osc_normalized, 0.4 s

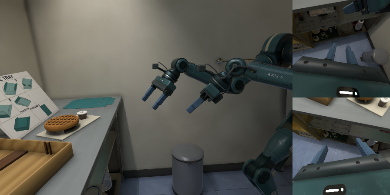R 747 -281 925, 71 -4 -70, 7 -99 13, 90. L 638 -132 919, 56 -43 -71, -70 -70 -13, 30. Base. Camera 1022 401 1147, -34 -90 -26, -93 37 -6

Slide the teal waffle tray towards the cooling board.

[0.002, 0.001, 0.000, 0.000, 0.000, 0.000, -0.64, 0.000, 0.000, 0.000, 0.000, 0.000, 0.000, 0.45, 0.368, -0.026, -0.095]
